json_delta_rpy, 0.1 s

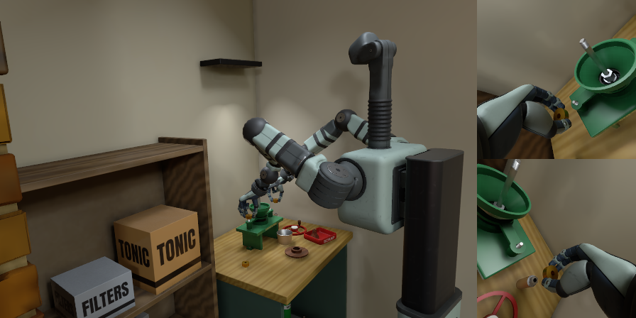R 636 -147 149, 0 0 -100, 89 45 0, 20, tips 13 22 104, 20 55 105, 4 55 105, -8 35 48. L 545 98 160, 1 2 -100, -93 -36 -1, 19, tips 13 -22 104, 20 -52 105, 5 -55 105, -8 -35 48. Base. Camera -462 957 639, 76 -62 -18, -64 -77 -5

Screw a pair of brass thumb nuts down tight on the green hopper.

{"right": {"position": {"x": -7.7, "y": 16.4, "z": 5.5}, "rotation": {"roll": 0.4, "pitch": 0.3, "yaw": 5.4}, "grip": 0.06}, "left": {"position": {"x": 7.8, "y": -6.9, "z": -2.3}, "rotation": {"roll": 0.0, "pitch": -0.1, "yaw": 2.2}, "grip": 0.05}}
